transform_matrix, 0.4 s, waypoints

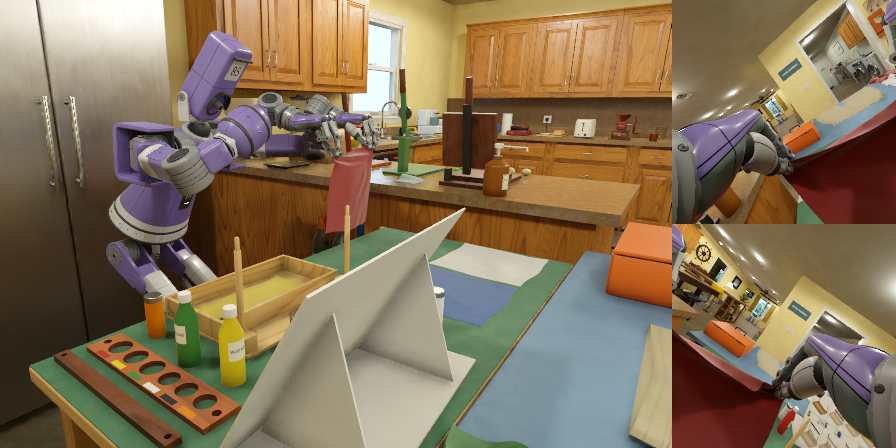R 647 -111 307, 55 -5 -84, 83 -9 55, 0, tips 14 39 126, 25 49 125, 6 49 127, -10 43 56. L 669 98 306, 54 -5 -84, -83 8 -55, 0, tips 15 -40 126, 25 -48 125, 8 -49 127, -10 -43 56. Base. Camera 1106 -1174 424, -38 89 -26, 92 40 1
right matrix: 0.105 0.831 0.546 0.647 0.994 -0.091 -0.053 -0.111 0.006 0.549 -0.836 0.307; gripper: 0.000; thumb: 0.014 0.039 0.126; index: 0.025 0.049 0.125; middle: 0.006 0.049 0.127; ring: -0.010 0.043 0.056
left matrix: -0.096 -0.834 0.544 0.669 -0.995 0.082 -0.051 0.098 -0.002 -0.546 -0.838 0.306; gripper: 0.000; thumb: 0.015 -0.040 0.126; index: 0.025 -0.048 0.125; middle: 0.008 -0.049 0.127; ring: -0.010 -0.043 0.056
base: 0.000 0.000 0.000

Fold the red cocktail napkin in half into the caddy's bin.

right matrix: 0.058 0.833 0.551 0.627 0.998 -0.052 -0.027 -0.175 0.007 0.551 -0.834 0.307; thumb: 0.016 0.057 0.120; index: 0.022 0.041 0.122; middle: 0.006 0.041 0.123; ring: -0.010 0.042 0.056
left matrix: -0.050 -0.836 0.547 0.638 -0.999 0.040 -0.029 0.037 0.002 -0.548 -0.836 0.307; thumb: 0.016 -0.056 0.120; index: 0.022 -0.042 0.122; middle: 0.006 -0.041 0.122
